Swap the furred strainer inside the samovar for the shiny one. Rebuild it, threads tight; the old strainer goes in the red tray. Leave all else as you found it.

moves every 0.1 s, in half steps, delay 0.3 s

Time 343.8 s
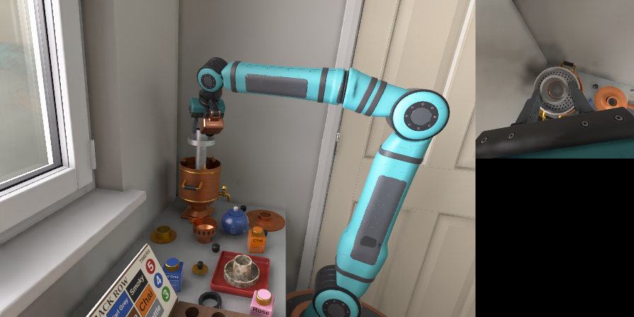C517 R472555498482586548594500535050

R503510499
R503508499
R503510499
R503510499
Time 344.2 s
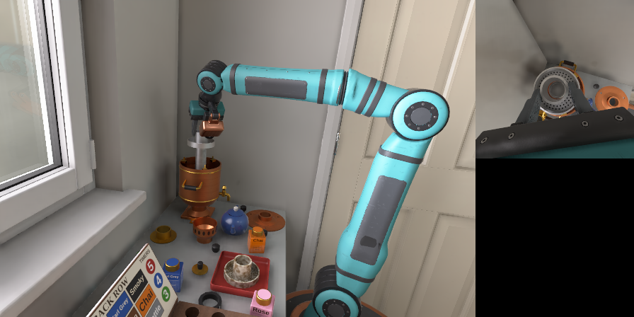C517 R472557498482586548594500535050

R502510501
R502506501
hold
hold
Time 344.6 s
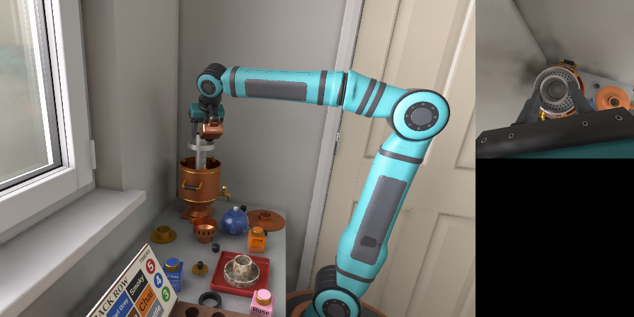C517 R472559498482586548594500535050

hold
R503522499
R501546498
R501564498
R503570499
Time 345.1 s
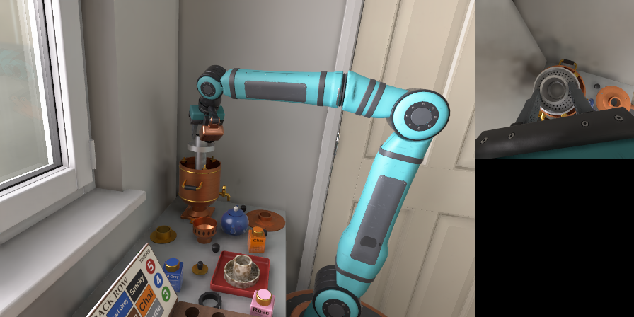C517 R472560498482586548594500535050

R503572499
R503574499
R503572499
R503572499
